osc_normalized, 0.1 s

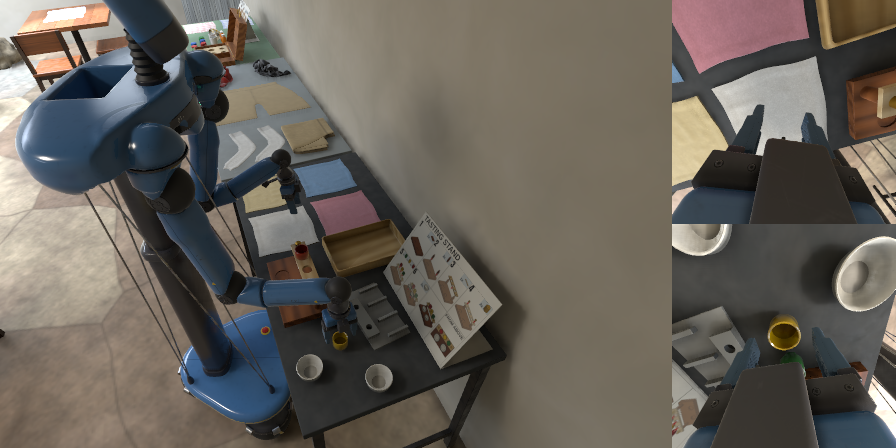R 464 -271 894, 0 0 -100, -95 -31 0, 76. L 294 282 962, 14 -4 -99, -14 -99 2, 55. Base. Camera 481 -965 2015, -1 73 -68, 100 -1 -3

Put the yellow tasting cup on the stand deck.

[0.000, 0.005, -0.015, 0.000, 0.000, 0.000, -0.63, 0.000, 0.000, 0.000, 0.000, 0.000, 0.000, -0.17, 0.000, 0.000, 0.000]
